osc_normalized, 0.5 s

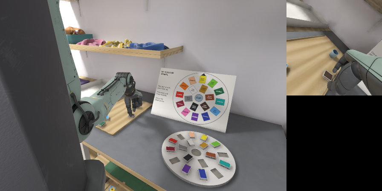R 554 -181 48, -2 -2 -100, 91 -41 -1, 19, tips 19 30 149, 20 82 150, 8 52 90, -13 49 80. Base. Camera -204 -163 484, 91 -10 -40, -11 -99 0

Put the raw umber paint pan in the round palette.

[0.065, 0.031, -0.026, 0.017, -0.011, -0.003, 0.68, 0.000, 0.000, 0.000, 0.000, 0.000, 0.000, 0.000, 0.000, 0.000, 0.000, 0.000, 0.000, 0.000, 0.000, 0.000]
